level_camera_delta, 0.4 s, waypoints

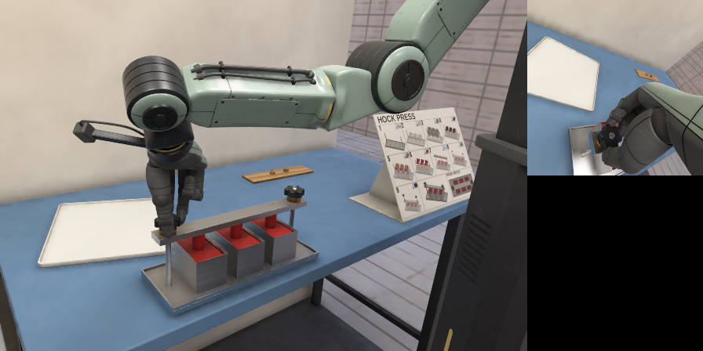R -137 301 603, 0 100 2, 6 -2 100, 27, tips 17 31 149, 33 80 151, 9 75 149, -13 52 67. Base. Camera 448, 2 33 94, 100 -6 0

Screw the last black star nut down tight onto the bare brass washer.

R500500500500500500522t502489499i499513498m500516500r500497508 B500500500
